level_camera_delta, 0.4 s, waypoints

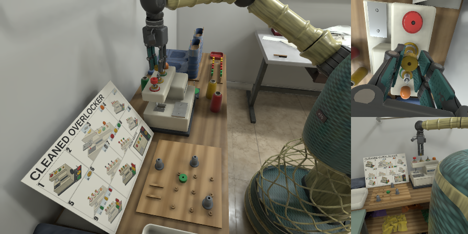R -74 349 717, 0 100 -1, -93 0 38, 26. Base. Camera 617, 0 66 75, 100 0 0

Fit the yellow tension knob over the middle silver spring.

R500505502500500500495 B500500500
